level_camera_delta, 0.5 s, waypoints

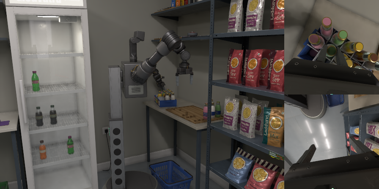R 311 296 1873, -1 100 0, 91 1 42, 110. L 250 547 2971, 43 86 27, 54 0 -84, 29. Base. Camera 1499, 0 20 98, 100 2 0

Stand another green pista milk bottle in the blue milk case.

R500500500 L500500500500500500523 B500500500
